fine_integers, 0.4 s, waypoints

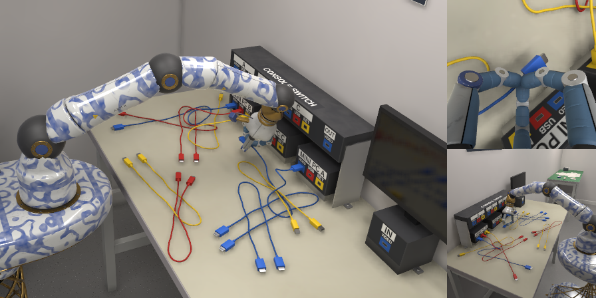R 658 0 43, -1 50 -87, 85 46 25, 0, tips 0 -8 133, 7 4 130, -6 5 133. Base. Camera -122 -1173 909, 43 73 -53, 88 -47 7
65752,13,4311,-13589,-24577,-6433,4,0,-781,13284,729,364,13000,-605,538,13348,0,0,0

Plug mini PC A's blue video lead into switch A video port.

65705,-237,5007,-13577,-24563,-6421,0,0,-264,12901,432,265,12806,195,-155,12760,-13,-5,-3
